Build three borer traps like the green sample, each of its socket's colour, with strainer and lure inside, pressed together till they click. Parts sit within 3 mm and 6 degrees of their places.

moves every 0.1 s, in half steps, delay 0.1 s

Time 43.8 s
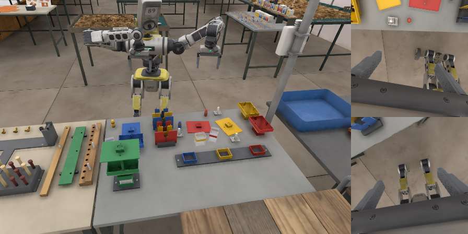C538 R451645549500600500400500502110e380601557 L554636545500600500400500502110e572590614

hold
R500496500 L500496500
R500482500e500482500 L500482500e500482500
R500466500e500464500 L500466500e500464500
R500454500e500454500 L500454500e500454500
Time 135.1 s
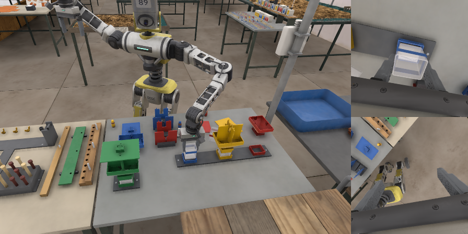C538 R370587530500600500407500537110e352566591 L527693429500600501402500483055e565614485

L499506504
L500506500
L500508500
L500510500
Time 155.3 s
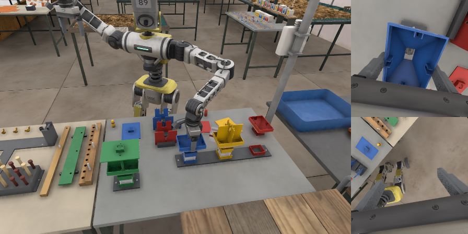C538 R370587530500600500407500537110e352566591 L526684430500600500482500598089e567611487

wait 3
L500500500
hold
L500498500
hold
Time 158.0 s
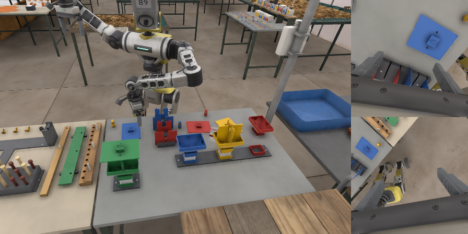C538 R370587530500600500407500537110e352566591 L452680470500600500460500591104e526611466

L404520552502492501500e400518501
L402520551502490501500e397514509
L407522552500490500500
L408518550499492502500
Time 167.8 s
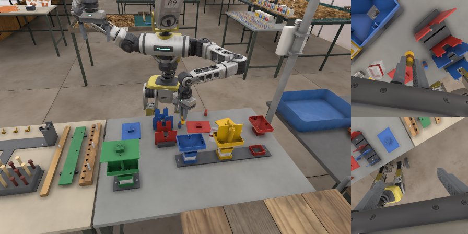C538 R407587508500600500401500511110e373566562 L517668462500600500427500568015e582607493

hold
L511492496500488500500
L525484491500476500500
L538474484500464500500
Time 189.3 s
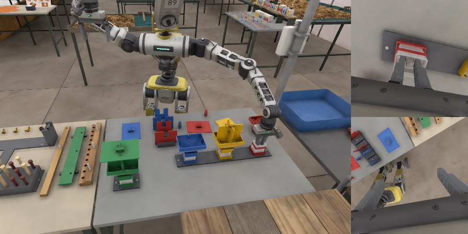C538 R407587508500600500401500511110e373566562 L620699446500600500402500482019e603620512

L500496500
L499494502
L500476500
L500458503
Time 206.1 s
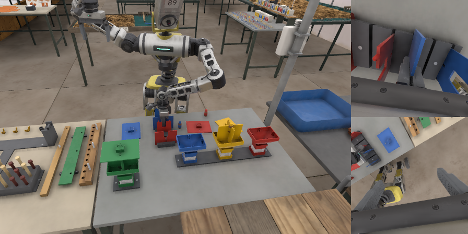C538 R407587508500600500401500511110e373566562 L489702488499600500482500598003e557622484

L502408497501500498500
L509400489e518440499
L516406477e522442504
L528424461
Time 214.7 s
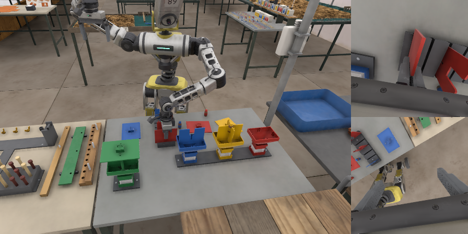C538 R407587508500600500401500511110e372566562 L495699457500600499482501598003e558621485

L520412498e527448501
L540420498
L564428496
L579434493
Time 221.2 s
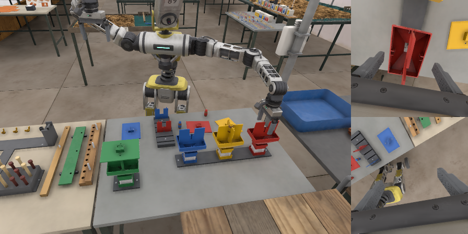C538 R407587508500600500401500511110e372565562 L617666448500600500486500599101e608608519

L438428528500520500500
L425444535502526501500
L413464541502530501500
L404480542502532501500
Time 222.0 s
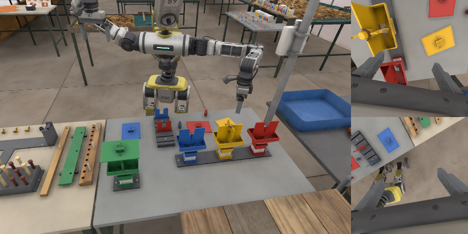C538 R407587508500600500401500511110e372565562 L582649464501600499526500596101e613604529

L400516544502532501500e494498485
L401522542502532501500e490496477
L403526544502532501500
L403528544502532501500
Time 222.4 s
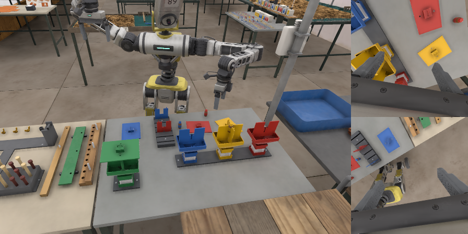C538 R407587508500600500401500511110e373566562 L561653474501600500549500587101e612603526

L404528542502532501500
L404528542502532501500
L404528542499532502500
L406528543499532502500e451496436
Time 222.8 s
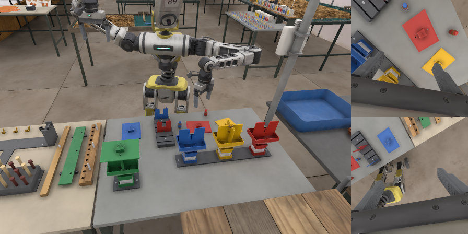C538 R407587508500600500401500511110e373566562 L540659483501600500569499573101e606603516

L406526543502532501500e441492432
L405526541502532501500
L404526542500530500500
L406526543500530500500
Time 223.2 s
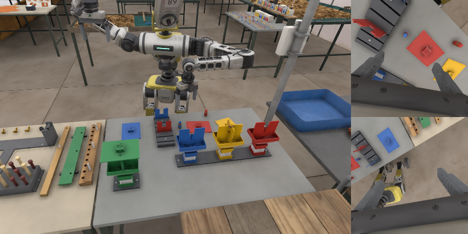C538 R407587508500600500401500511110e373566562 L519665493501600500584499554101e593603501

L406526543500532503500
L406528543500532503500
L410526541500530500500
L416524536500528500500e395512469
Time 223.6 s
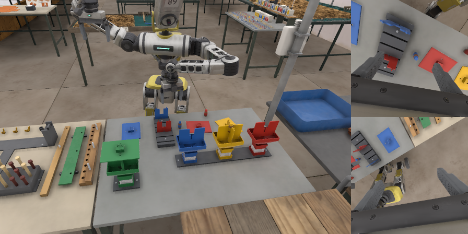C538 R407587508500600500401500511110e373566562 L499671502500600500595500533101e571606487

L434520530502522501500
L454512520500516503500
L477506510499508502500
L492502504
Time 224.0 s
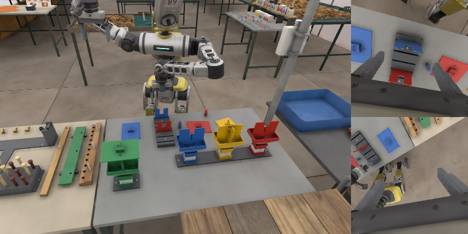C538 R407587508500600500401500511110e373566562 L486674508500600500598500518101e553609483

hold
hold
L503518500
L504536501502500501500
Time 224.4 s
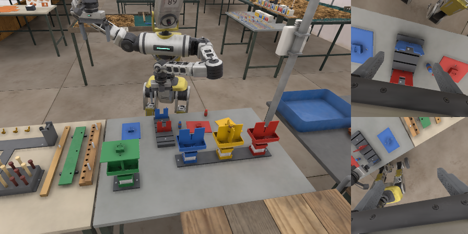C538 R407587508500600500401500511110e373566562 L485675508500600500598500518101e552609482

L503542500
L500544500
L500554500
L499562502
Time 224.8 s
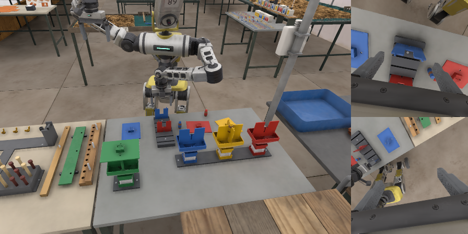C538 R407587508500600500401500511110e373566562 L486685509500600500598500518101e552614483

L500562500
L500558500
L500546500
L500532500
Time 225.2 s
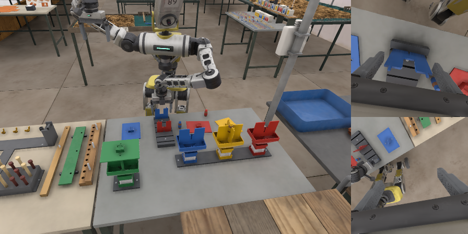C538 R407587508500600500401500511110e373566562 L486698509500600501598500518101e551622484

L500516500
hold
L500500500
hold
L500500500500500500460
L500500500500500500460
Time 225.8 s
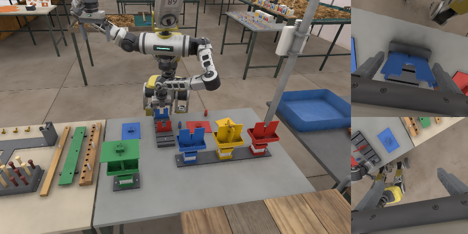C538 R407587508500600500401500511110e373566562 L486701509500600500598500518101e551625484

L500500500500500500460
L500500500500500500490
L500500500500500500490
L500500500500500500490
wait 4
L500476500
L500450500
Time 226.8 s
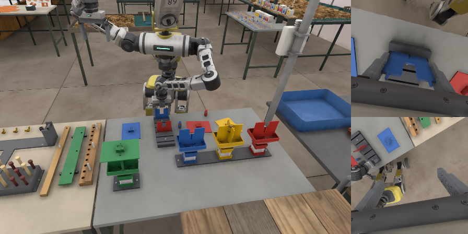C538 R407587508500600500401500511110e373566562 L486701509500600500598500518081e551625484

L501428498498500499500e503452492
L502416497498498499500e502444494
L509416482500490500500
L521424463503480500500
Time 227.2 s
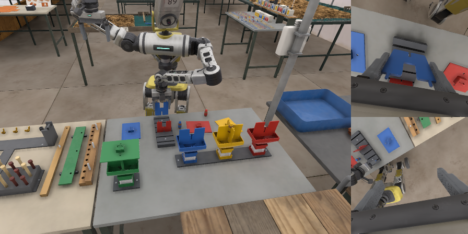C538 R407587508500600500401500511110e373566562 L486686508500600499598500518081e552615483

L533434442501468498500
L539440424500458500500
L542444416500452500500
L545448413500450500500
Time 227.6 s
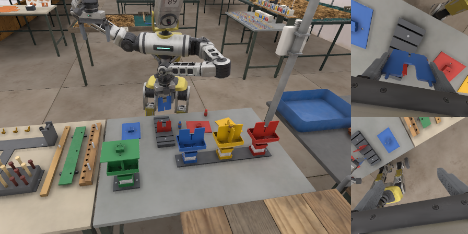C538 R407587508500600500401500511110e373566562 L492671496500600500592500540081e563607485

L545450413498450499500
L546450412498450499500
L546450412500450500500e531472516
L545450413500450500500
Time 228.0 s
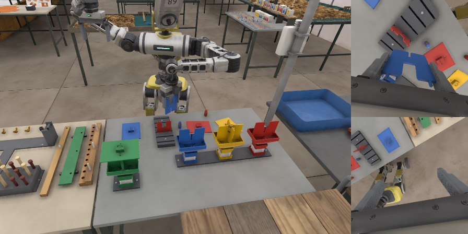C538 R407587508500600500401500511110e373566562 L502660477500600500570500571081e573602488

L545450413500450500500
L545450413500450500500
L546452412498450499500
L547456410498450499500
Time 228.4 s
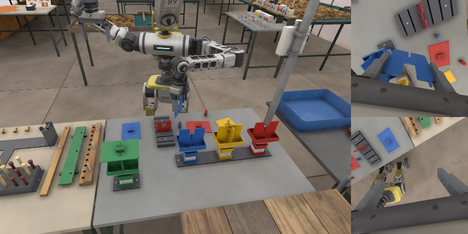C538 R407587508500600500401500511110e373566562 L512649458499600501538500592081e576597490

L547464410498448499500
L546478412498450499500e473488489
L539498424498458499500e473494489
L528520441498466499500e477506490
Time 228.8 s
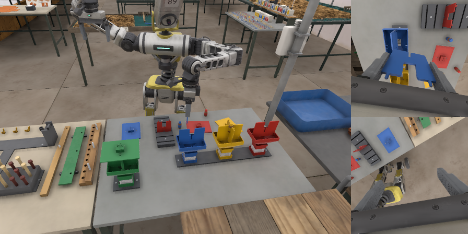C538 R407587508500600500401500511110e373566562 L522641439500600500501500600081e573594489

L518546463500480500500e488518493
L509562482500490500500e498526496
L503560492
L501544498
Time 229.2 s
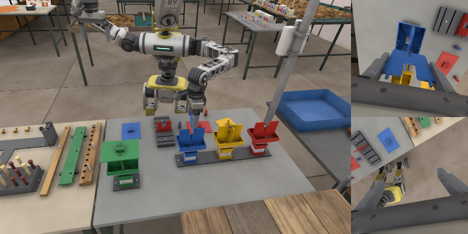C538 R407587508500600500401500511110e373566562 L526650430500600501483499599081e569598487

L500524500
hold
hold
hold
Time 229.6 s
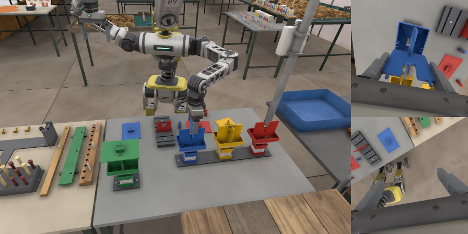C538 R407587508500600500401500511110e373566562 L527656429500600500483500599081e570601487

hold
hold
L499500502
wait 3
L502502501
L502506501499500502500
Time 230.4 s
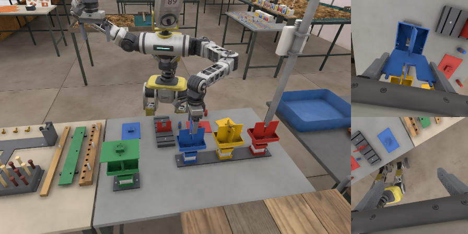C538 R407587508500600500401500511110e373566562 L526656430500600500483500599081e570601487

L500512500
L500518500
L500528500
L500540500
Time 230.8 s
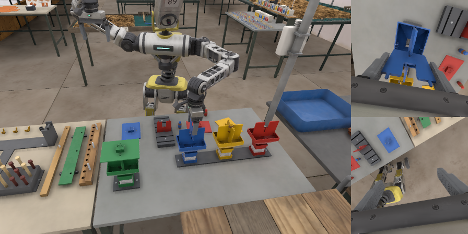C538 R407587508500600500401500511110e373566562 L526659430499600500483500599081e570602487

L500548500
L500548500
L500540500
L500528500
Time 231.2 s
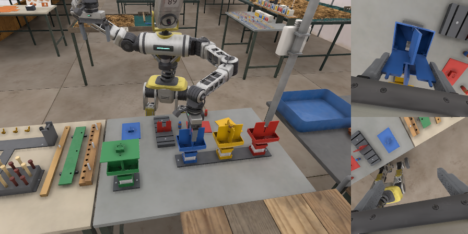C538 R407587508500600500401500511110e373566562 L527669430499600500483500599081e570607487

L500520500
L500518500
L500522500
L500528500
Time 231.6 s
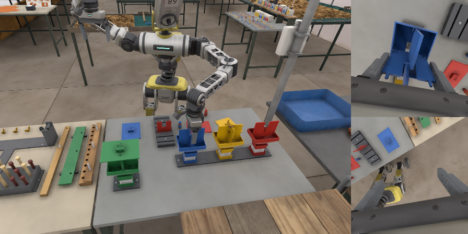C538 R407587509500600500401500511110e373566562 L527671430499600499483501599081e570609487

L500534500
L500540500
L502542501
L502540501
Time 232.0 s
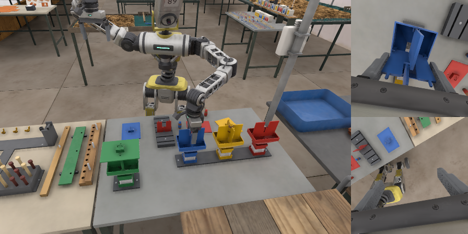C538 R407587509500600499401500511110e372566562 L526671430500600499483501598081e569609487

L502532501
L502520501e503498500
L500510500e502494501
L500500500
L499498502
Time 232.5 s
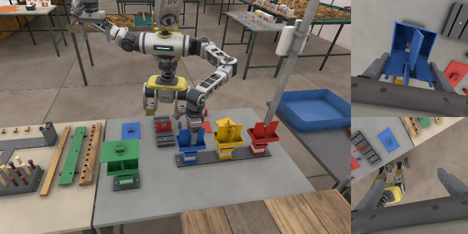C538 R407587508500600500401500511110e373566562 L527671429500600500483500598081e570608487

hold
hold
hold
L500498500500500500515
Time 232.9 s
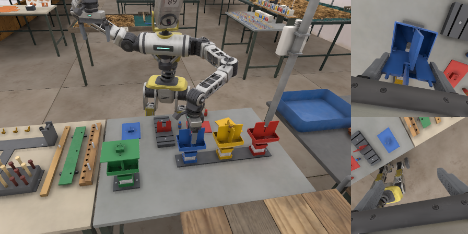C538 R407587508500600500401500511110e373566562 L526671430500600500483500599081e570608487

hold
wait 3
L500500500
L500498500
hold
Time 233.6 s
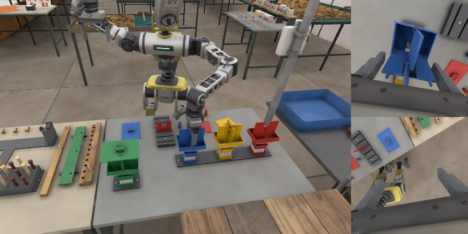C538 R407587508500600500401500511110e373566562 L526671430500600500483500599096e570607487

L500492500
L500472500
L500448500
L500430503
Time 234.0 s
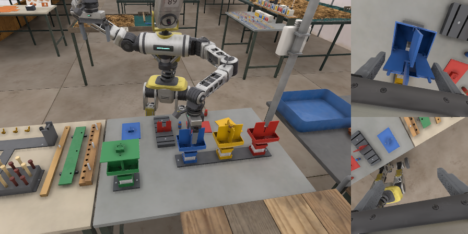C538 R407587508500600500401500511110e373566562 L526668430500600500483500599096e570606487

L499424507
L496438522
L491454544503502500500
L489472570e538476522
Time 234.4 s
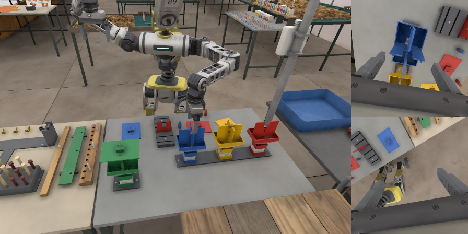C538 R407587508500600500401500511110e373566562 L526653432500600499483501599096e572600488

L483486591500502500500
L480504601500504500500
L479522602
L482542598502504501500
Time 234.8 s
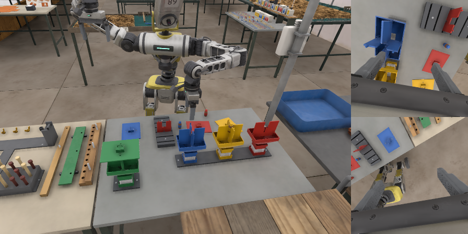C538 R407587508500600500401500511110e373566562 L523650450500600499485501599096e581597493

L483558591
L483572583503502500500
L484580576e504524501
L485582572500502500500
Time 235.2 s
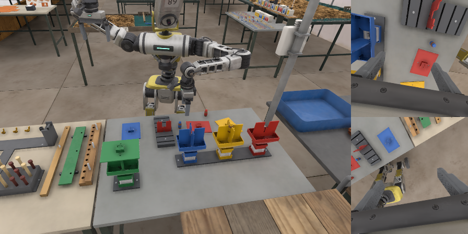C538 R407587508500600500401500511110e373566562 L519661470500600500487500599096e586602496

L486582567500504500500
L487580566
L488572561502502501500
L489556550
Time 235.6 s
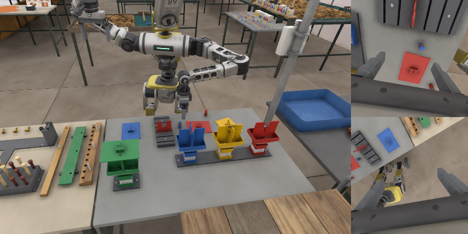C538 R407587508500600500401500511110e373566562 L516679485500600500489500599096e586609495

L493540535
L497522518
hold
hold
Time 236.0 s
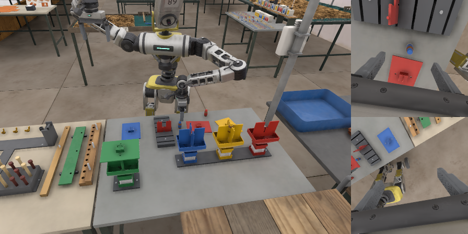C538 R407587508500600500401500511110e373566562 L515688493500600500489500599096e584615494

hold
hold
hold
L501500498
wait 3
L499520502500502500460
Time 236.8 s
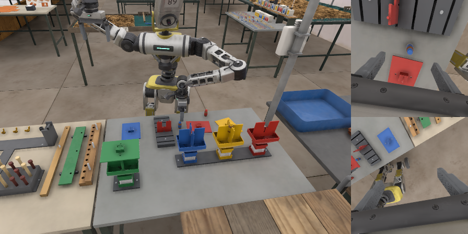C538 R407587508500600500401500511110e373566562 L515689493500600500489500599096e585615494

L498538503498502499460
L499546504498500499460
L502544501500500500476
L500538500
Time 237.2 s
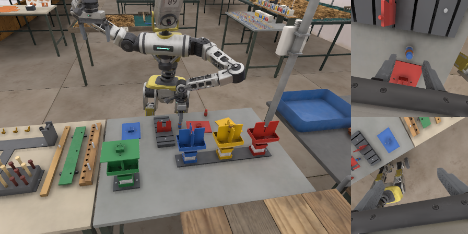C538 R407587508500600500401500511110e373566562 L515696493500600500490500599038e583618494

L500530500e494510498
L500522500
L498514499
L500508500
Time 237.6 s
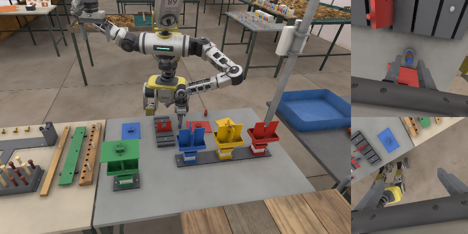C538 R407587508500600500401500511110e373566562 L514702493500600500490500600032e582621494

hold
hold
L500500500500500500479
hold
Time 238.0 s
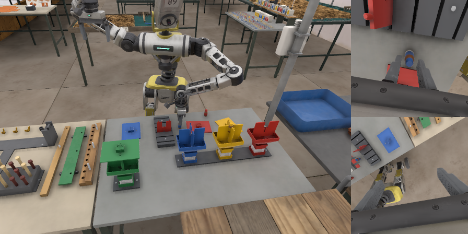C538 R407587508500600500401500511110e373566562 L514703493500600500490500600027e582622494

hold
hold
L500500500500500500496
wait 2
L500478500
L500456500
L502436494
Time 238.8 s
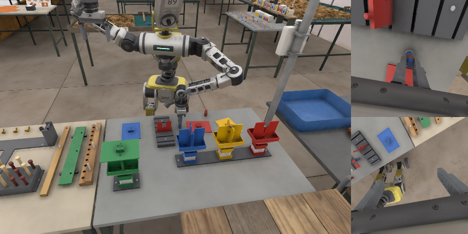C538 R407587508500600500401500511110e373566562 L514701493500600500490500600015e582621494

L503422482
L507416465500498500500
L511416450e514448505
L512420439500498500500
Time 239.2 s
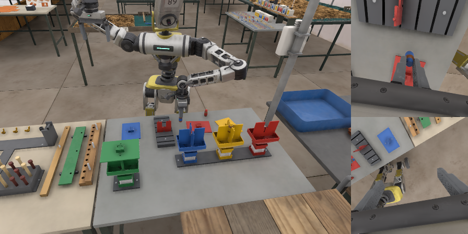C538 R407587508500600500401500511110e373566562 L515685489500600500490500599015e585613495

L513422434500498500500
L513424431500498500500
L514426430500498500500
L513426431500496500500
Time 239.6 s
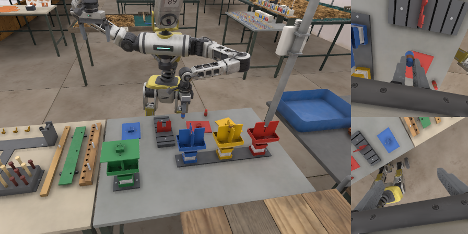C538 R407587508500600500401500511110e373566562 L518668475499600500488500599015e587604496

L513426431
L514428430498498499500
L515428428498498499500e481470492
L514434423500496500500e471470488
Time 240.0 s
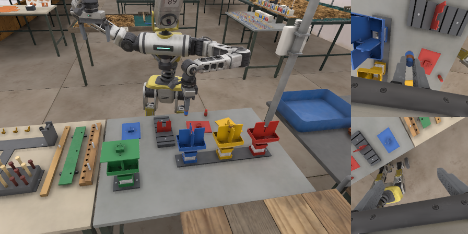C538 R407587508500600500401500511110e373566562 L521652460499600500486500599015e584598495

L515444418e464474485
L516464414498498499500
L517484417498496499500
L514508430
